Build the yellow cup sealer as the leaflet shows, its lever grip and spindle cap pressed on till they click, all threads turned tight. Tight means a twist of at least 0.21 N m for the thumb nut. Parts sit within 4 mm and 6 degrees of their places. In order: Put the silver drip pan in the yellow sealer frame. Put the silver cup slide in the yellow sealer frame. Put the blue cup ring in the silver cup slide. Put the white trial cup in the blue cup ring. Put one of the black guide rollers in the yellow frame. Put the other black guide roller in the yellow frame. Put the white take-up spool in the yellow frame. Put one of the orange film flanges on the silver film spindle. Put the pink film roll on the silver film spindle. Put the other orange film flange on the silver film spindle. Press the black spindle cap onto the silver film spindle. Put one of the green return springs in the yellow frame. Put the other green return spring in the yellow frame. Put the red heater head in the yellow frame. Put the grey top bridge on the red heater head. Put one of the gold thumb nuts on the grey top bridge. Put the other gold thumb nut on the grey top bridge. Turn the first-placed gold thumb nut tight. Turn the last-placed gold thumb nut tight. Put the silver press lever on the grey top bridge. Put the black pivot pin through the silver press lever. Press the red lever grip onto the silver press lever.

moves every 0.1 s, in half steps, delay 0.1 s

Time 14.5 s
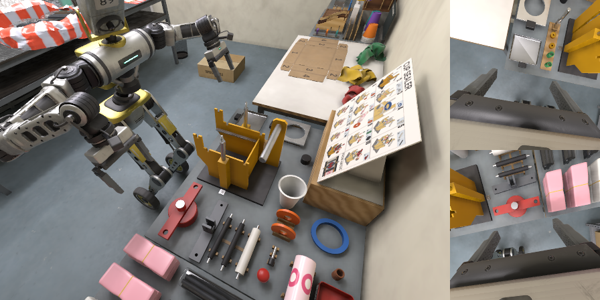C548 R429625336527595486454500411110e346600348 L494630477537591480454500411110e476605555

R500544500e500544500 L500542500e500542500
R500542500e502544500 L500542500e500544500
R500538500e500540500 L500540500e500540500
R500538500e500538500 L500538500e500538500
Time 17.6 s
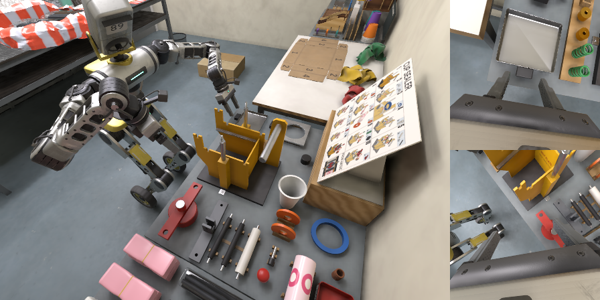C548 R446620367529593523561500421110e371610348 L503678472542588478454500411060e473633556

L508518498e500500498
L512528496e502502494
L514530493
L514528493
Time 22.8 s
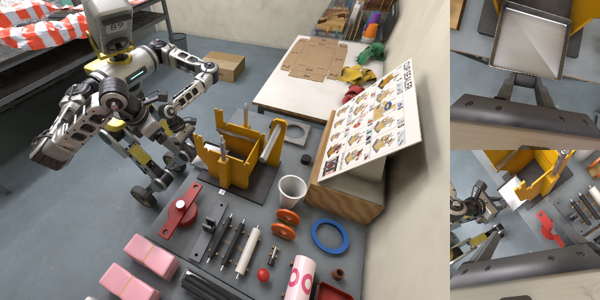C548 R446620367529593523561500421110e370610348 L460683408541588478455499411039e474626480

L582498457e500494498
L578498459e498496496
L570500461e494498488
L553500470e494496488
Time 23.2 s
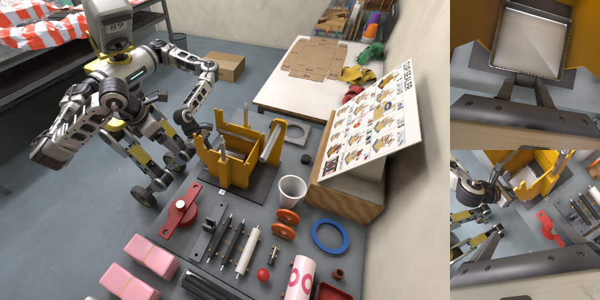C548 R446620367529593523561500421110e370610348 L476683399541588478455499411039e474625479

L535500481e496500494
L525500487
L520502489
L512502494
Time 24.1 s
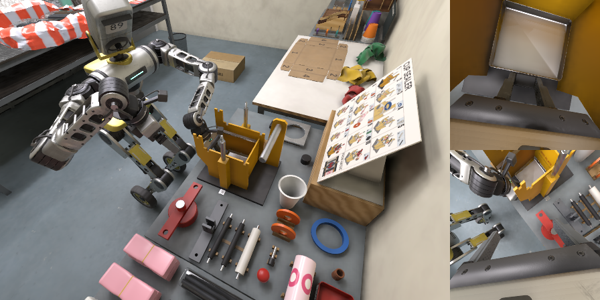C548 R446620367529593523561500421110e371610348 L483683395542588478455499411058e473625478

hold
L490492506
L475476513
L457464522
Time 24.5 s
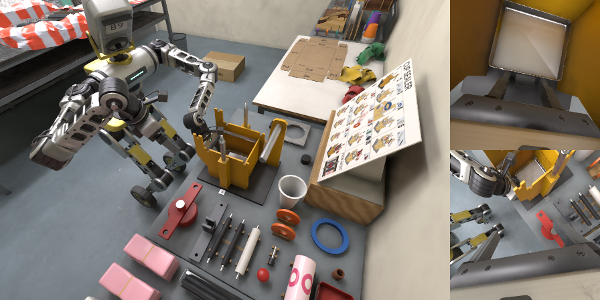C548 R446620367529593523561500421110e371610348 L482682396542588478455499411058e474624479

L443460528
L437462533e508474510
L437466533
L453474534
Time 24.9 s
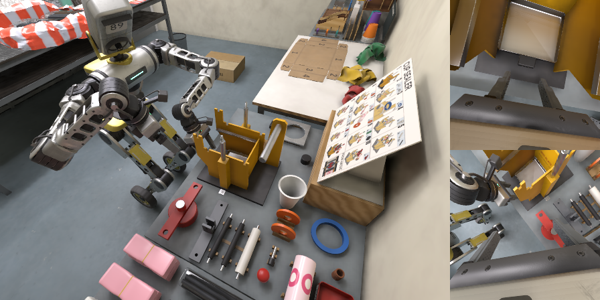C548 R446620367529593523561500421110e371610348 L470674402542588477455499411058e475619481

L479484531502500502500
L510492542
L534492559502500502500
L551492576
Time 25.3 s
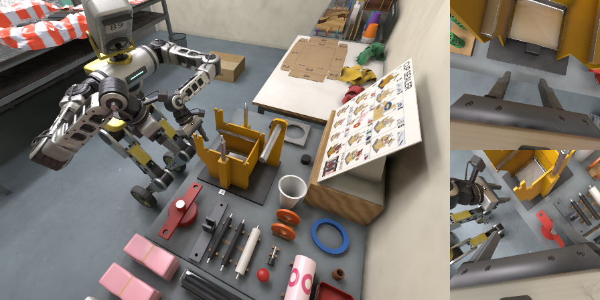C548 R446620366529593523561500421110e370610348 L467671410541588478455499411058e479618488

L559492582502500502500e534488595
L565492581
L571490577502500502500
L577494569
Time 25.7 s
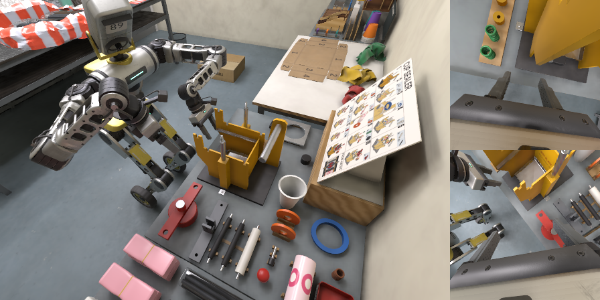C548 R446620367529593523561500421110e370610348 L480669428540589479454499411058e485617509

L586498556502500502500
L594504544502500502506
L600506534502500502500e500494546
L603508528
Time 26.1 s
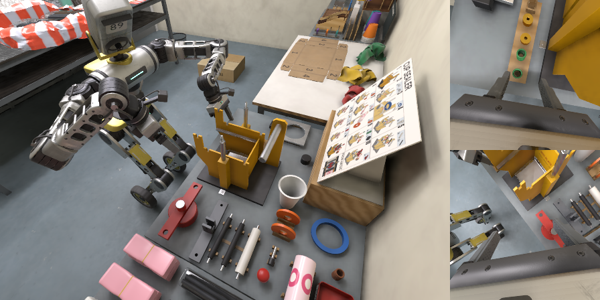C548 R446620367529593523561500421110e371610348 L499669439539590480454500411064e486616523

L603510524
L603512522
L603512522500500500500
L603512524
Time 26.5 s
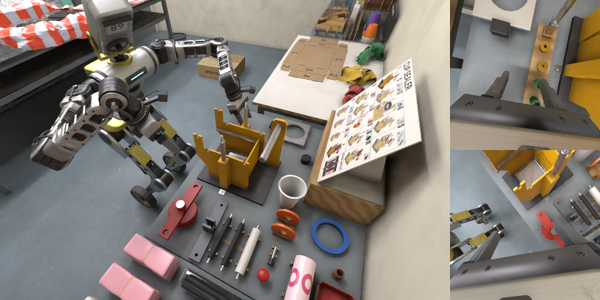C548 R446620367529593523561500421110e371610348 L521671444538590480454500411064e485618526

L601512524500500500500
L591512520
L573510517502500500500
L547506512e499498484
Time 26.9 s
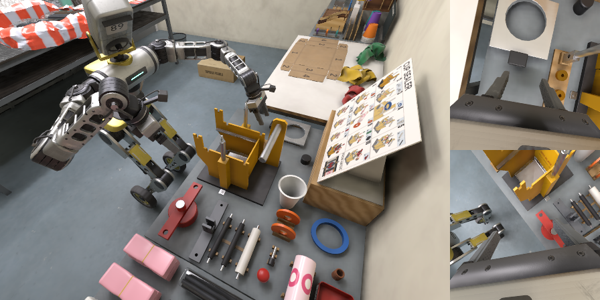C548 R446620367529593523561500421110e371610348 L542674449537591480454499411064e486620522

L520502503
hold
hold
hold
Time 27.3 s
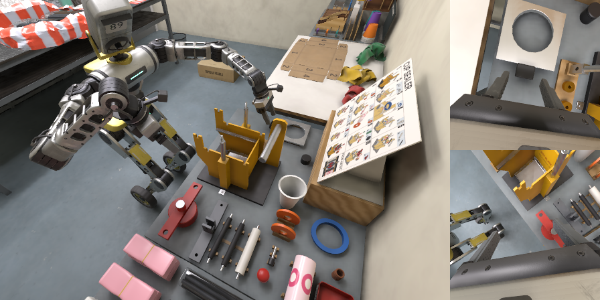C548 R446620367529593523561500421110e370610348 L546674450537591481454500411064e486620521

hold
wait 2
L508516498
L514532493
R500500500 L516542491
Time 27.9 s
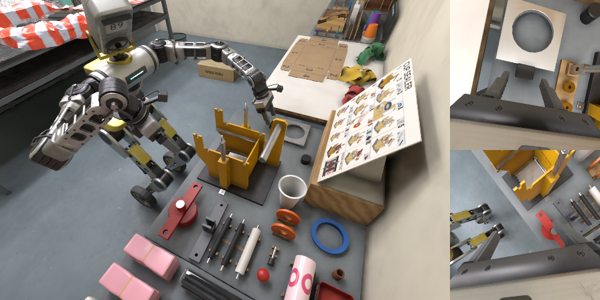C548 R446620367529593523561500421110e370610348 L547676450538591481454500411064e485621519

L516538493
L512532494
L510524496
L506514496
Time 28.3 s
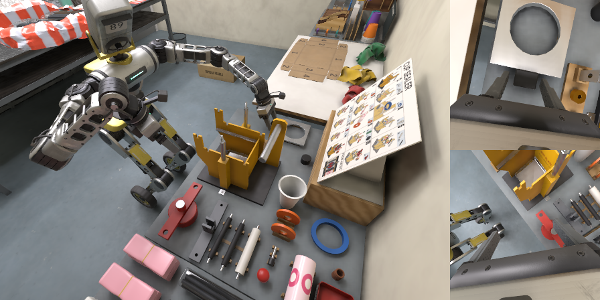C548 R446620367529593523561500421110e370610348 L550684448537591481454500411064e485625515

hold
hold
L500498502500500500460
L500500502500500500460
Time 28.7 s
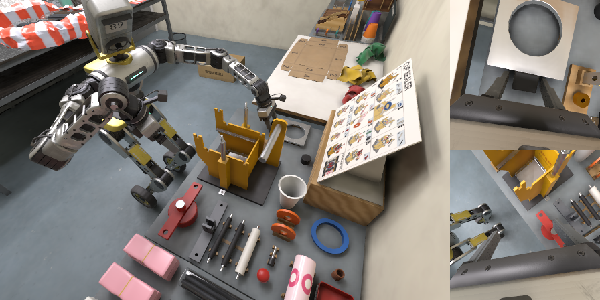C548 R446620367529593523561500421110e370610348 L550685448538591481454500411064e485625514

L500500500500500500460
L500500500500498500490
L500500500500500500490
L500500500500500500490
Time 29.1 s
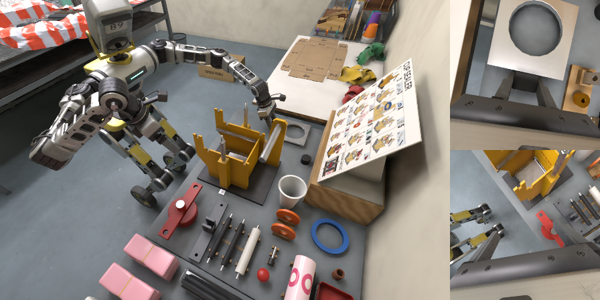C548 R446620367529593523561500421110e370610348 L550685448538591481455500411044e485625514

hold
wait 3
L498482500
L492466502
L472458509
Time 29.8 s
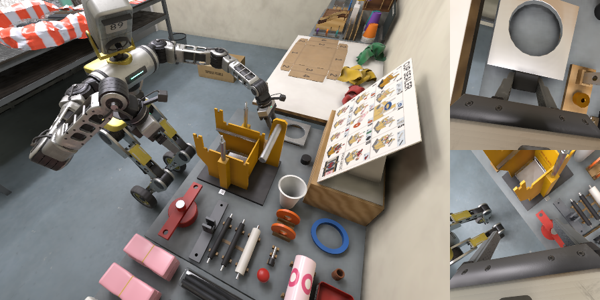C548 R446620367529593523561500421110e370610348 L550683448537591481455500411044e485624515

L447466520e503476562
L421470527e497478578
L403472530498500500500e493482578
L395474528e489484575
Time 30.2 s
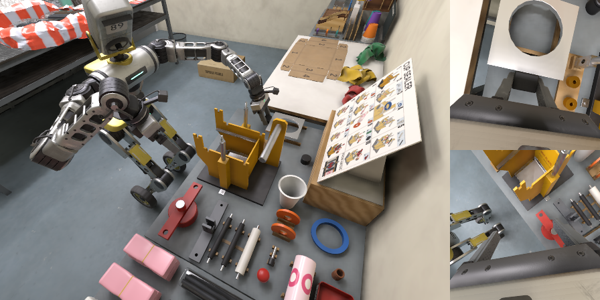C548 R446620367529593523561500421110e370609348 L537676453537591481455500411044e485620530

L393480527e489490561
L391484523e488492551
L389484519e490494538
L388488513e493494524
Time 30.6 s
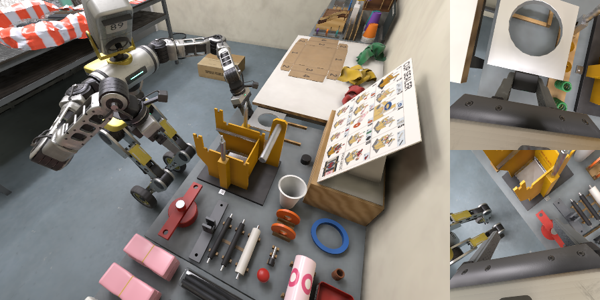C548 R446620367529593523561500421110e370610348 L514672458537591481455500411044e482618541

L388492507e497498512
L388496503e502496496
L388500497
L388502491
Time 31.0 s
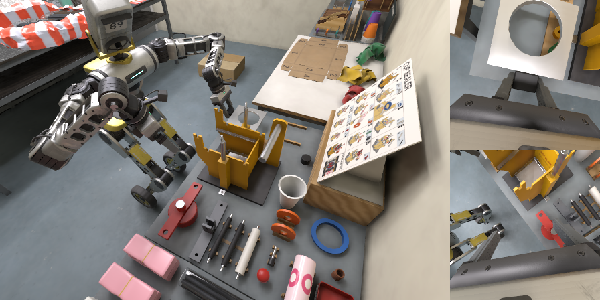C548 R446620367529593523561500421110e371610348 L491671460537591481455500411044e482617540

L387500483
L389504475
L392504464
L396502456
